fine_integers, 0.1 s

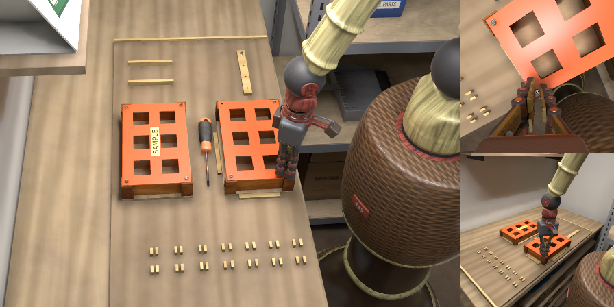R 358 -105 87, 0 0 -100, -78 -63 0, 8. Base. Camera 978 623 1208, -35 -55 -75, -87 48 5
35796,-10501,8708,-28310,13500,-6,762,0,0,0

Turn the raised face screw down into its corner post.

35534,-10638,8775,-23993,20297,-15,0,19,-1,0
